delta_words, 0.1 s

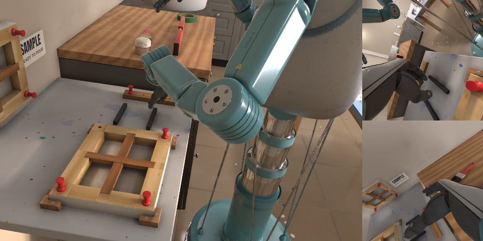R -20 232 1076, -44 49 -75, -64 41 64, 96, tips 15 -12 123, 21 106 124, 4 106 125. L -33 472 823, -33 92 19, -43 3 -90, 28, tips 15 -26 124, 24 -68 125, 7 -69 125. Base. Camera 579, 6 54 84, 99 -10 0

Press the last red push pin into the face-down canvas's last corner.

R right 0 tipaway 0 L left 24 down 5 away 51 tipaway 1 tipleft 2 open 1t500500500m500500500
